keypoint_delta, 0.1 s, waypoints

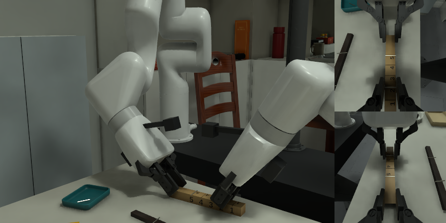R 5 308 751, 60 69 -41, -56 0 -83, 21. L 111 302 680, -43 86 28, 55 0 83, 24. Camera 340, 0 21 98, 100 1 0

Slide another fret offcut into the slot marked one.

R500501500488499483512500518 L500500500487499480513500520
